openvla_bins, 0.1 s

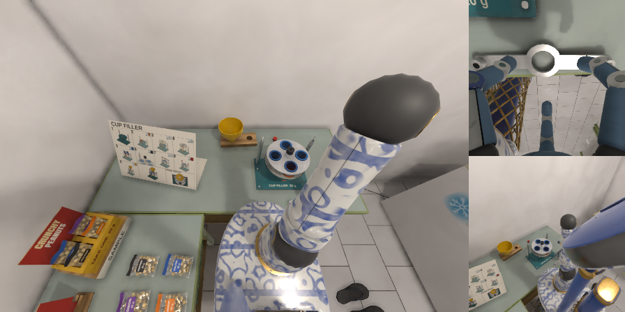R 393 189 692, 9 57 82, 87 36 -34, 89, tips 0 -53 147, 46 26 147, -45 26 147. Base. Camera 757, 0 -57 -82

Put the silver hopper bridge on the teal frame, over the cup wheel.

128 130 132 128 128 128 162 128 128 128 128 128 128 128 128 128 128 128 128
